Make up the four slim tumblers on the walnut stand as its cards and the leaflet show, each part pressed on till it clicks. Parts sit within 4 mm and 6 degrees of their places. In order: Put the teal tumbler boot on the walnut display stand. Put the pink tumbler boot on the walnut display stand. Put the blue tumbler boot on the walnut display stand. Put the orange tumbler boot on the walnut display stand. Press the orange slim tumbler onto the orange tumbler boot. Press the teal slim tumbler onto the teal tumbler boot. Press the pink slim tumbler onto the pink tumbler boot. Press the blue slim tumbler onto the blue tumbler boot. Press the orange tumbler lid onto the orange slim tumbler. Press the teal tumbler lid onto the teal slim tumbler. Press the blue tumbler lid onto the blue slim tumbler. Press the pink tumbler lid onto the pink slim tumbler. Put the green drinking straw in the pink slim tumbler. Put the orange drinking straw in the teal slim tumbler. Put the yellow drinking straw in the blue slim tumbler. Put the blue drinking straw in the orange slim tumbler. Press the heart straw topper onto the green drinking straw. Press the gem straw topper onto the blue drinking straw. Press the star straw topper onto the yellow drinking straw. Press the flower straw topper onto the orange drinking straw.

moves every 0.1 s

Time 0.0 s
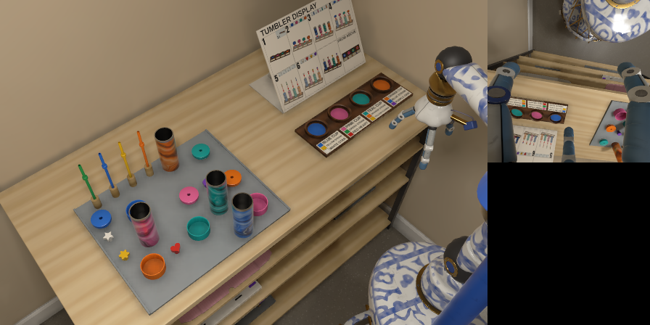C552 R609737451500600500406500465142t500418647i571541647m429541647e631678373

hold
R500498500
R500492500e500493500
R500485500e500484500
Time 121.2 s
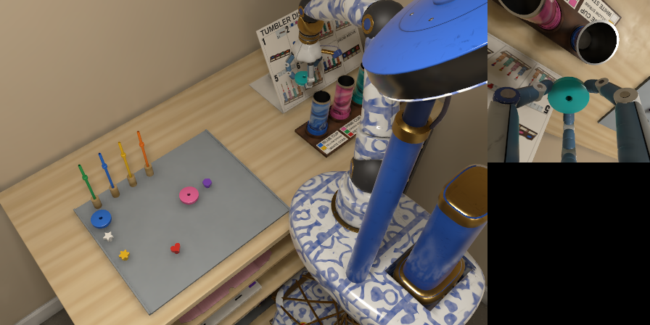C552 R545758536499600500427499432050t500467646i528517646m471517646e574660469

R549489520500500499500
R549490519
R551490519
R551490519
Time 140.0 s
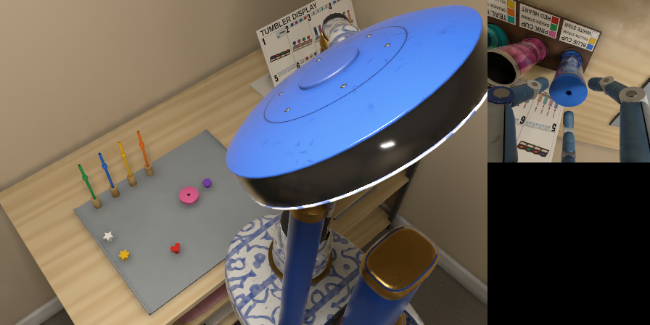C552 R555760520497600507411501454066t500459646i535520646m465520646e550668441

R492478495500501500500t500499501m498501501
R482483489
R471489482499502500500
R462498476499503500500
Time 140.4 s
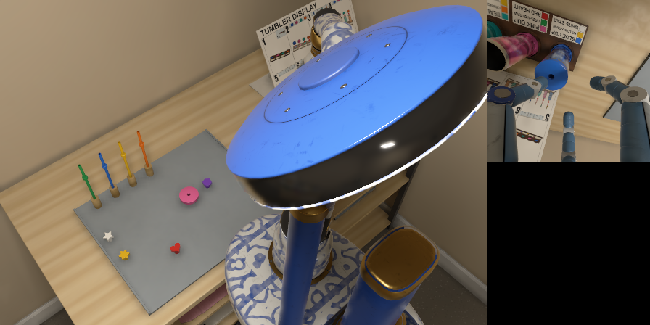C552 R546754515498600507410501456068t500458647i536521646m463521647e546663435

R457504473499504500500
R456509471498504500500
R456512471498504500500
R456514472498504500500
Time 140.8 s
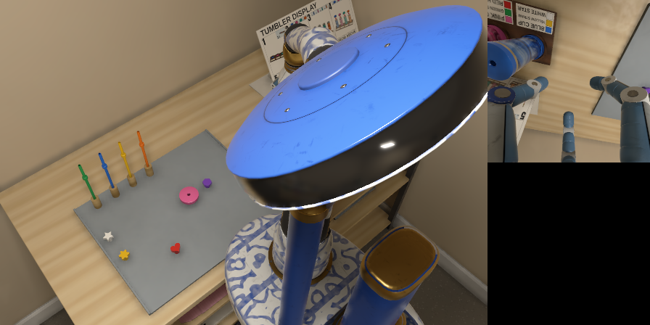C552 R527758503499600505408501462068t500458647i536521646m463521647e538657428

R457515472499504500500
R457517472499504501500
R457518472498503501500
R457518473498503500500
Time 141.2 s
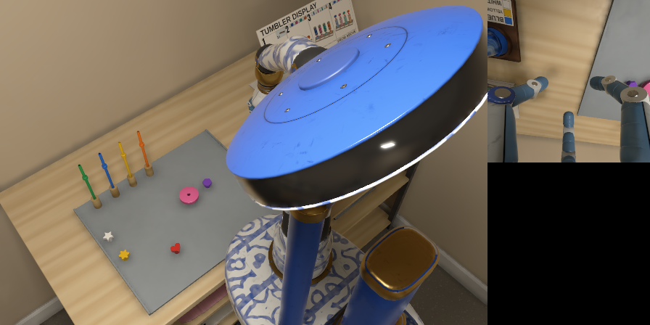C552 R509765491499600504406500467068t500458647i536521646m463521647e531655425

R457519473499504500500
R458519473499504501500
R458519472499504501500
R458518473499504500500
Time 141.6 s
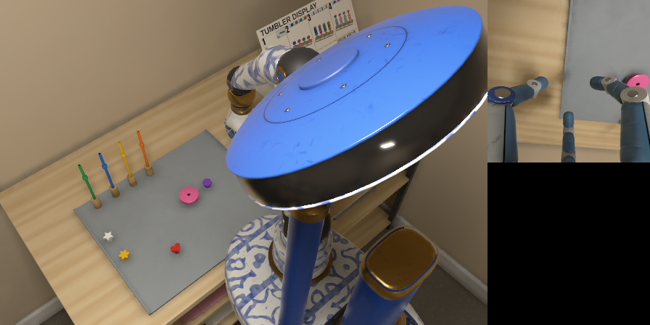C552 R491773479499600503404500473068t500458647i536521646m463521647e524656425

R457518472499504500500
R457518473499503500500e482507508
R457518472499503500500e480508508
R457517472498504501500e476508506
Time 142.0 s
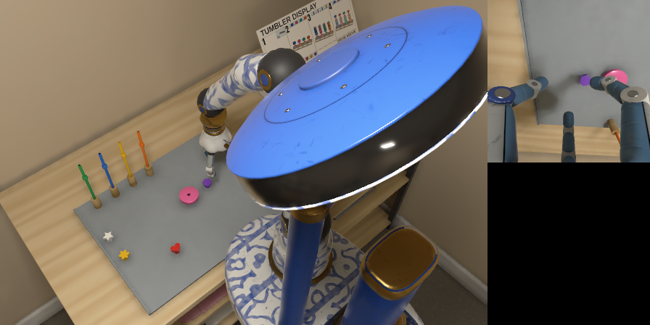C552 R473781467500600502402501478068t500458647i536521646m463521647e516658428

R457516472499504501500e473508504
R459517473499504500500
R463518476499503500500
R472519482499502501500
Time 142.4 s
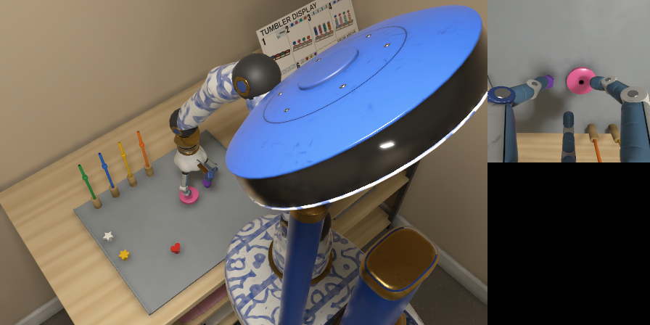C552 R458787457501600500401501483068t500458647i536521646m463521647e503663430

R482518488
R492511495
hold
hold
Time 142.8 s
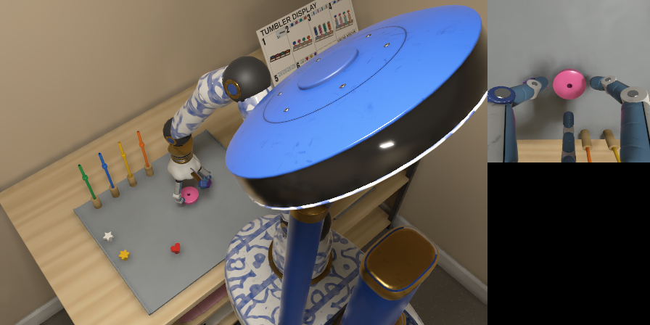C552 R454792454500600500401500484068t500458647i536521646m463521647e498666431

hold
hold
R499509500
R498518500
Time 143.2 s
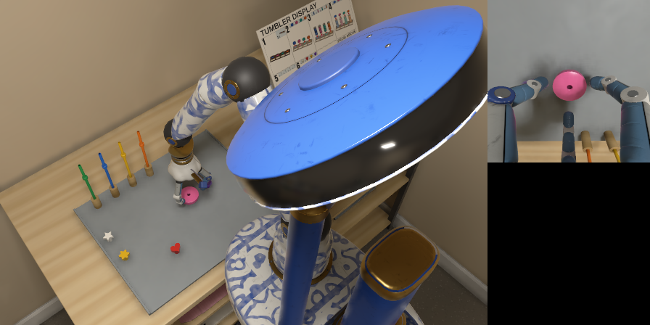C552 R453795454500600500401500483068t500458647i536521646m463521647e498666432

R498522500
R499519500
R501511500
hold
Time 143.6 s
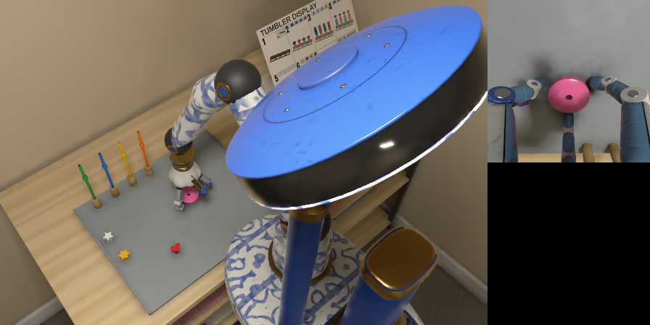C552 R453801454500600500401500483068t500458647i536521646m463521647e494671435

hold
hold
Rt500503500i498499500m503499500
Rt500505500i496497500m505498500
Rt500505500m505497500
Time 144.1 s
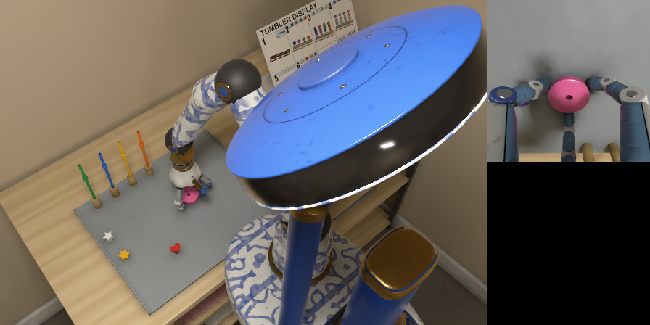C552 R453801454500600500401500483062t500462647i534520646m466520647e494670435

Rt500505500i496497500m505497500
Rt500505500i496498500m505497500
Rt500505500i496498500m505497500
Rt500501500i499500500m502499499
Rt500513496i484491495m517490494
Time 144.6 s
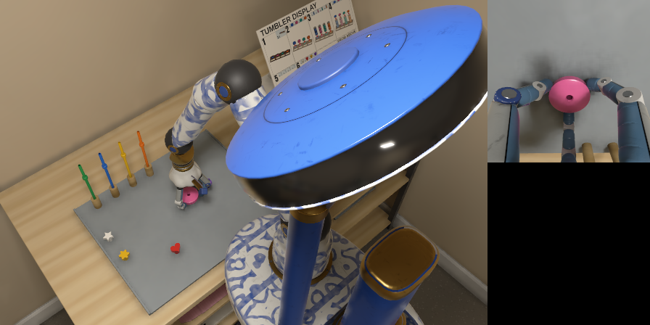C552 R453801454500600500401500483055t500466647i532518647m470518647e494670435

Rt500525490i470482486m531482484
Rt500533484i461477476m539477475
R500498500i462478477
R500490500t500531485m538478476
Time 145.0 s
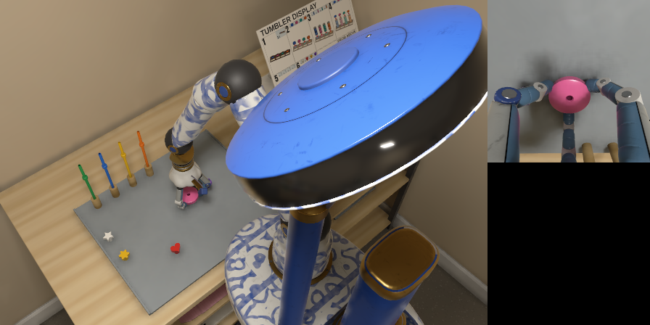C552 R453801454500600500401500483051t500468646i530517646m471517646e494670435

R501479501
R507469504t500530486
R514462509
R523461515
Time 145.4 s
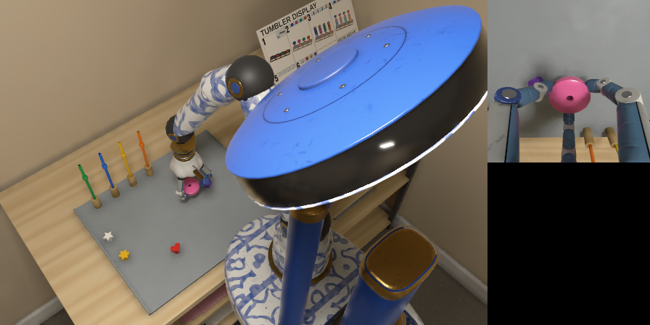C552 R456789456500600500401500484051t500468646i530518646m471517646e502663430

R530463520
R536466525
R539470527
R541474528
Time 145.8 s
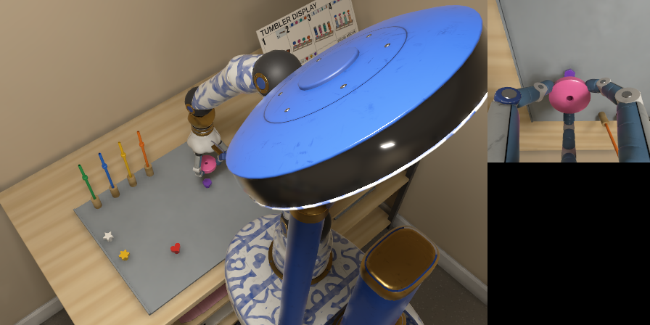C552 R470775466499600500401499483051t500468646i530518646m471517646e515657425

R543477528
R544480529
R544481530
R543483529
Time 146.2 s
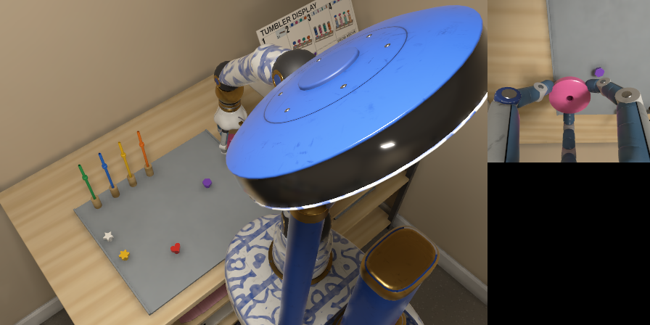C552 R488766478499600500401499484051t500468646i530518646m471517646e523654422

R544484530
R545486530
R545487530
R545488531
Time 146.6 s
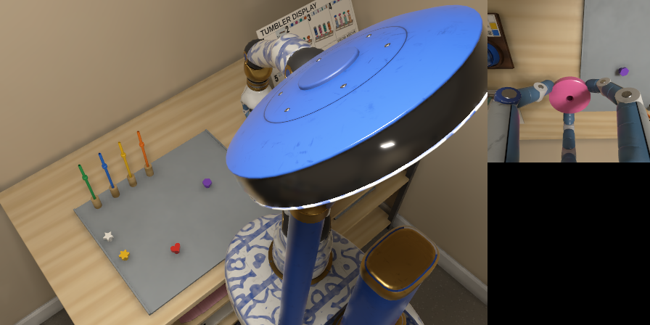C552 R507759491499600499401499483051t500468646i530518646m471517646e529655424

R546490531
R546491531
R545491530
R545492530501500499500
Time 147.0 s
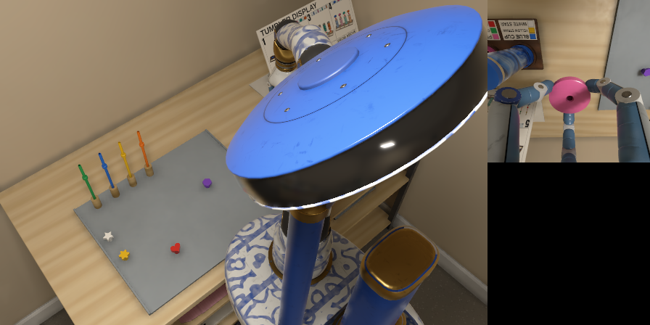C552 R526755504499600499401499484051t500468646i530518646m471517646e536658431

R545493530
R546493531i463477477m539479476
R546493531
R545493530
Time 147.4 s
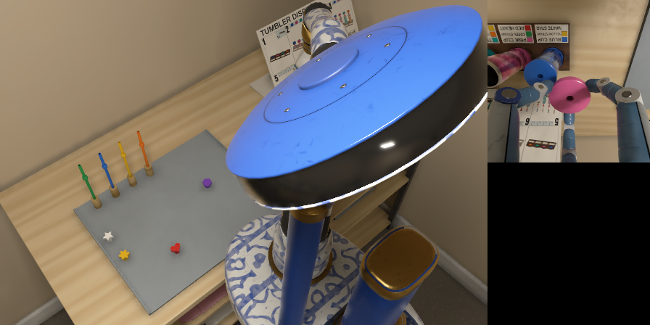C552 R546752517500600499401499483051t500468646i530518646m472517646e543665440

R545493530
R545493530
R545493530
R541494528
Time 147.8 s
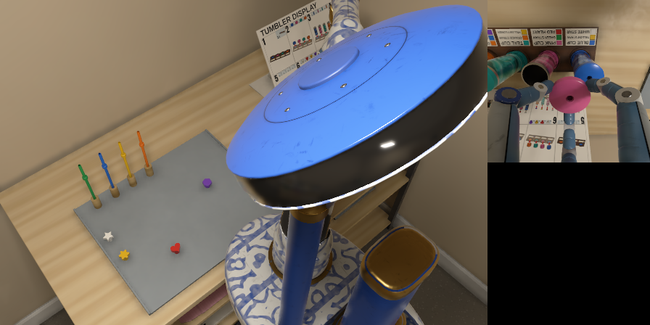C552 R565749530499600499401499483051t500468646i530517646m472517646e551678451

R535497524
R525504517
R515509510
R507508505
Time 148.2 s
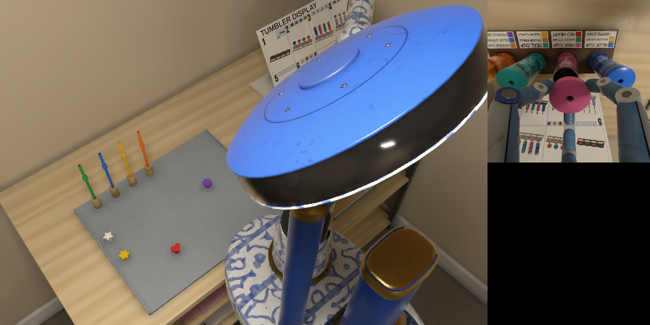C552 R576750538500600499401499483051t500468646i530517646m472517646e555692459

R502503502
hold
hold
R499511501
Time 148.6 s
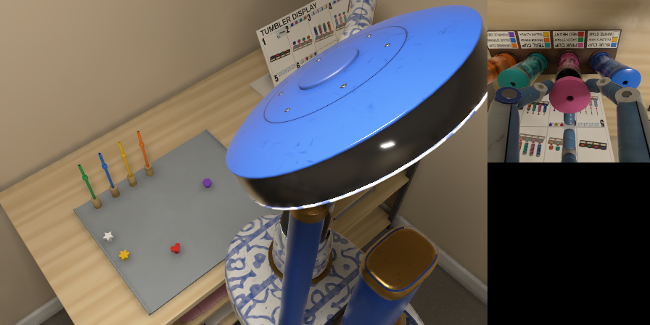C552 R577751538500600500401500483051t500468646i530517646m472517646e556693460

R499522503
R500525503
R500521502m538477476
R500516500
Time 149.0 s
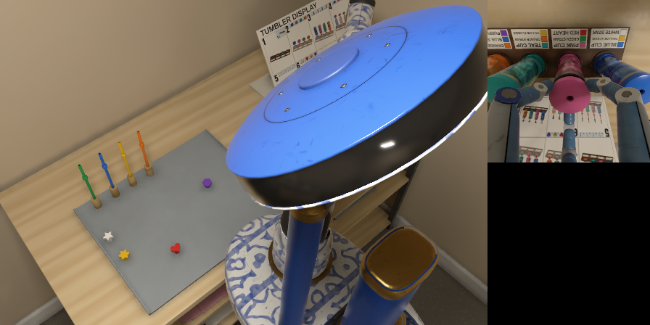C552 R577761539500600500401500483051t500468646i530517646m472517646e556695460

R500512500
R500510500
R500510500
R500511500
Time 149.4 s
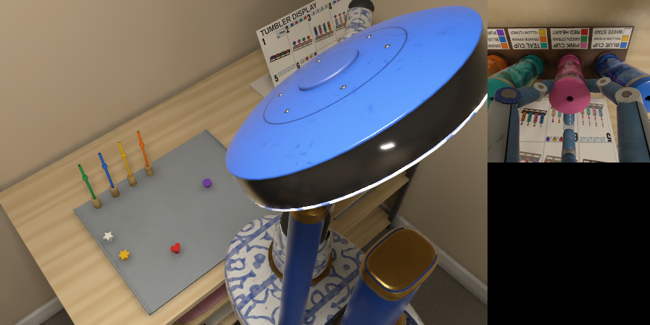C552 R577764539500600501401500483050t500468646i530517646m472517646e556695460

R500513501
R500514501
Ri463479479
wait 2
R500506500t500516494i480488492m521488491
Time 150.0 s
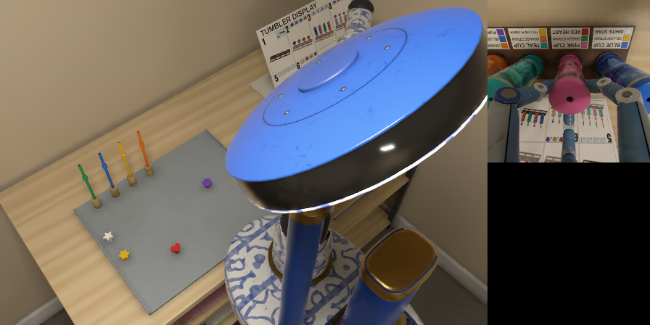C552 R577765539500600501401500483050t500468645i529518645m471517646e556695460

R500501500t500499500i500499500m501500500
R500500501i501500500m499500500
R500501500t500499500m499500500
Rt500499500i501500500m499500500
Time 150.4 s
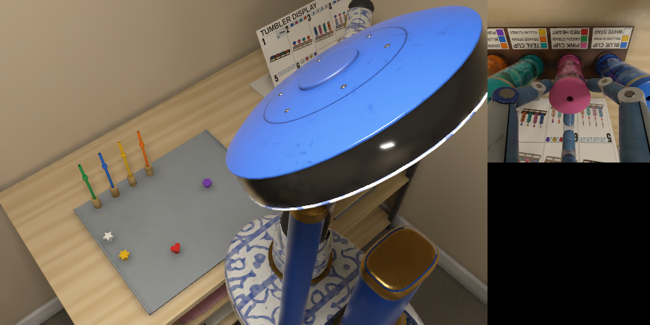C552 R577764539500600500401500483056t500466646i532519646m469518646e556695460

R500500500t500498500i501501500m499501500
R500496500t500493500i505503500m494503500
R500491500t500493501i506503501m494504500
R500487500i504502501m496502500
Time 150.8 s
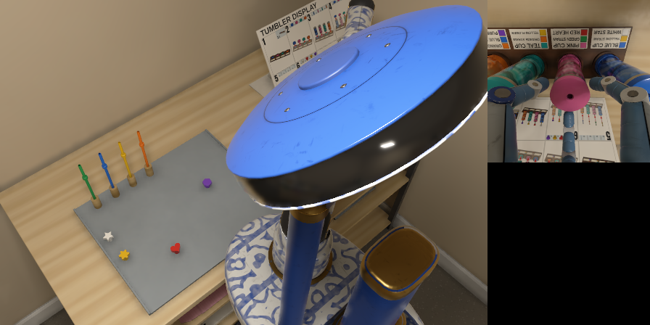C552 R577762539500600500401500484067t500459646i536521646m464521646e556695460

R500487500i501500501
R499492499
R500497500
R500499500
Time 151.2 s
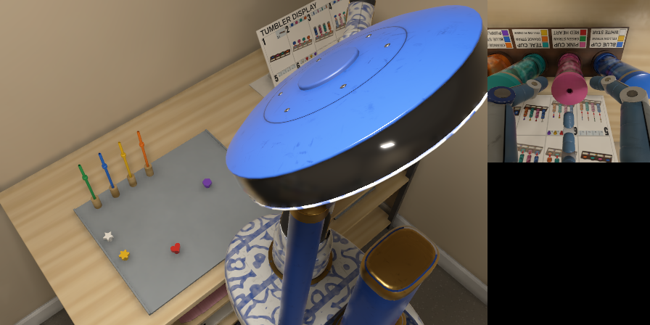C552 R577759539500600500401500483068t500458647i536521647m464521646e556694460

hold
hold
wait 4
R495492497t500506500i495497500m505497500
R488484494t500511500i490494500m510495500
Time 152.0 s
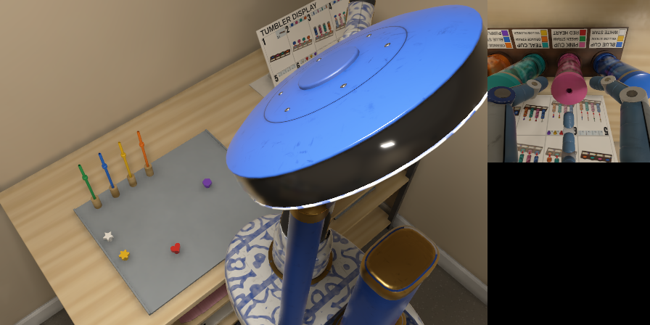C552 R576758539500600500401500484066t500459647i536521647m464520646e556693460

R476483488t500512500i489494500m510494500
R465488483t500512500i489494500m510494500
R456492479t500512500i489494500m510494500
R451494477t500511500i490494500m510494500
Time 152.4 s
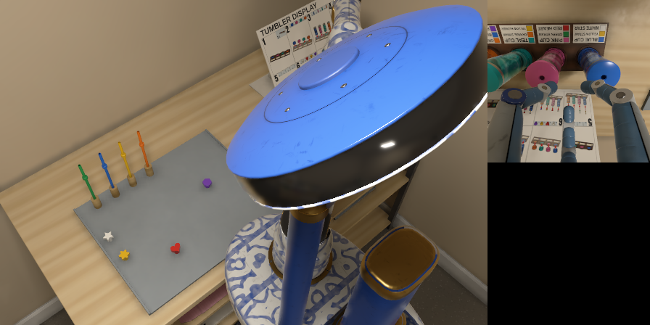C552 R565753533500600500401500484040t500473647i524514647m475514647e549679452

R450496476499501500500t500505500i495497500m504498500
R450497476t500504500i496497500m504498500
R450498476t500504499i495497498m504498499
R450497477t500509496i489493494m511494495
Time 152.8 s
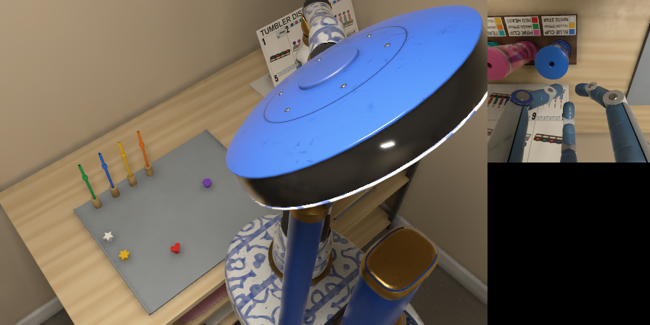C552 R541752522501600500401501484022t500482647i516509647m483510647e540667443

R451497477t500501499i498499499m501499499
R450497477t500497501i503502501m499500501
R450497476m496502503
R451497477i503502502e487490486
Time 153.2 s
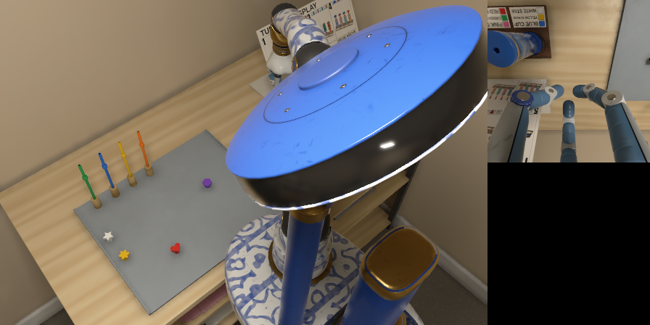C552 R520750512501600500401501484019t500483646i514508646m485509646e532661435

R451497477e488492487
R451497477
R450497476500501501500
R451498477
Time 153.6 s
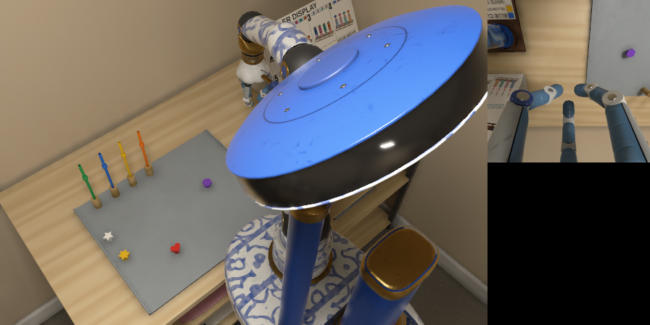C552 R499749502500600500401501485021t500482646i516509647m484509647e526658430

R451498477
R450498476
R450498475
R451498476
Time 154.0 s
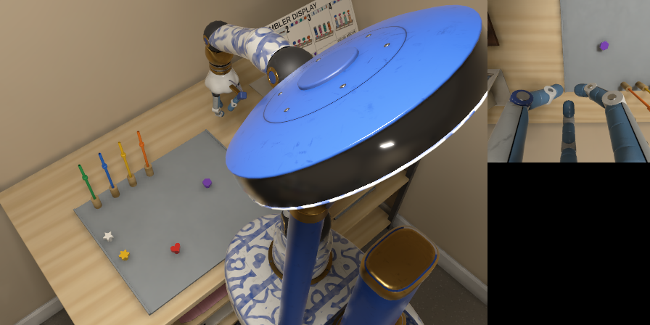C552 R478748492500600501401501486021t500482646i516509647m484509647e519657427

R451499476
R451500476
R450500476
R450499476
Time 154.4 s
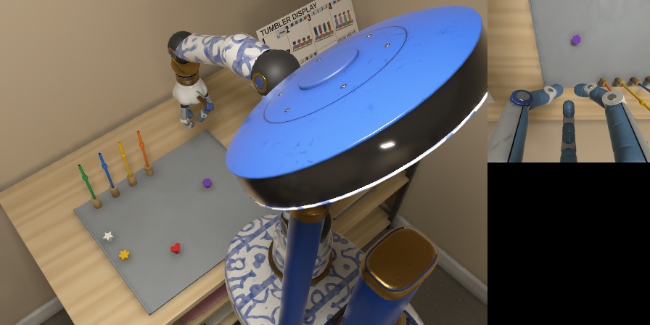C552 R457748481501600501401501486020t500482646i515509647m484509647e512658427

R451500476
R451500476499501501500
R451500476
R451499476
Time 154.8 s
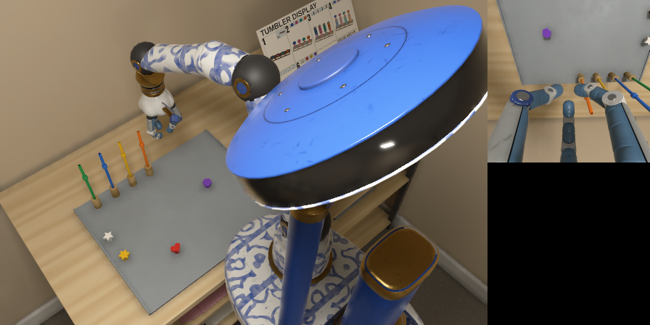C552 R436748471500600500401500486020t500482646i515509647m484509647e501662428

R451499476
R450499476
R450498477
R450498478
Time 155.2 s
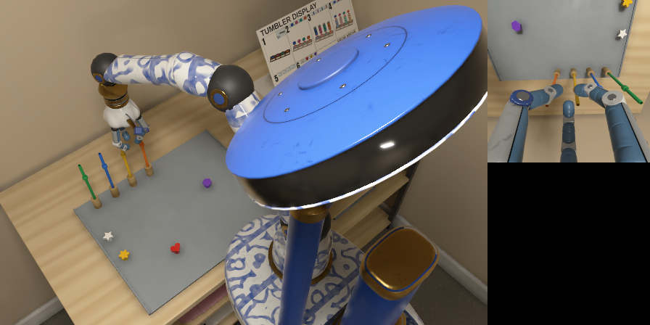C552 R415748461501600500401501486020t500482646i515509647m484509647e488670428

R450498478
R451498479
R454499480
R459502483500501501500
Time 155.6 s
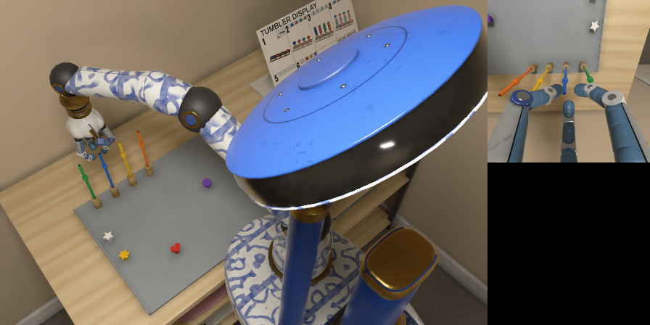C552 R395747452501600500401501486020t500482646i515509647m484509647e471683426

R470508488
R481511493
R491507497
hold
